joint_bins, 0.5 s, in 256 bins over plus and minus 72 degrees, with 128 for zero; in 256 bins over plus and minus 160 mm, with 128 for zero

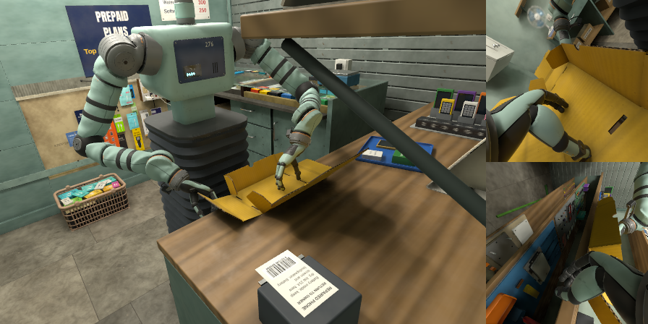R joints -16 30 -24 119 24 -35 -47, 352 -202 834, 70 -24 -68, 34 94 2, 9, tips 12 28 104, 18 50 105, 3 50 105. L joints 38 35 -51 96 82 -64 -23, 431 50 875, 17 -1 -99, -5 100 -2, 70, tips 13 3 104, 17 -81 105, 3 -80 105. Torso joints 337. Base. Camera 955 -521 1311, -72 55 -43, 63 78 -6

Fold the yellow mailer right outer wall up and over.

147 164 114 131 168 157 129 92 129 121 128 128 135 128 128 138 128 128 127 128 126 128 129 126 216 128 128 128 128 129 129 128 128 128 128 128 128 128
